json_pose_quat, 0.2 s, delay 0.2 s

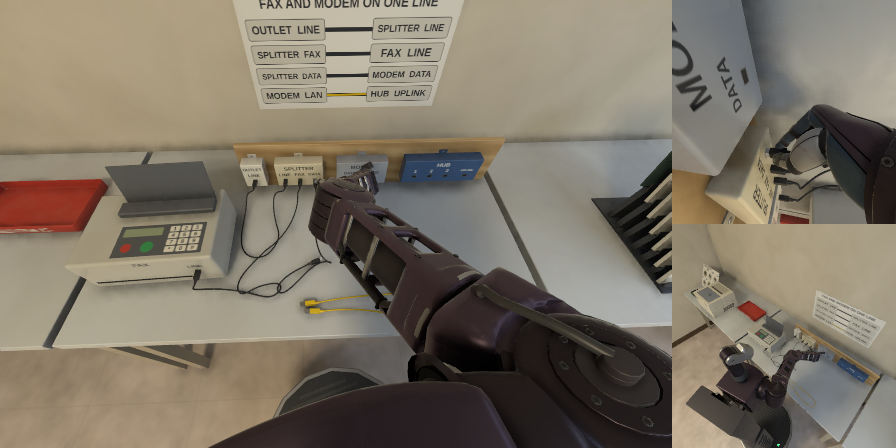R 666 -151 58, 86 49 -11, -15 5 -99, 0, tips 10 30 104, 14 46 106, 5 38 53, -8 36 47, -18 35 42. Base. Head -19 55. Camera 118 -24 656, 54 -18 -82, -32 -95 0
{"arm": {"position": [0.666, -0.151, 0.058], "rotation": [0.598, -0.619, 0.412, -0.299], "gripper": 0.000, "thumb": [0.010, 0.030, 0.104], "index": [0.014, 0.046, 0.106], "middle": [0.005, 0.038, 0.053], "ring": [-0.008, 0.036, 0.047], "little": [-0.018, 0.035, 0.042]}, "base": [0.000, 0.000, 0.000], "head": [-0.327, 0.964]}

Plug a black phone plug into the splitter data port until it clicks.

{"arm": {"position": [0.670, -0.151, 0.060], "rotation": [0.571, -0.593, 0.448, -0.348], "thumb": [0.015, 0.049, 0.096], "index": [0.018, 0.024, 0.096], "ring": [-0.009, 0.035, 0.047], "little": [-0.018, 0.035, 0.043]}}
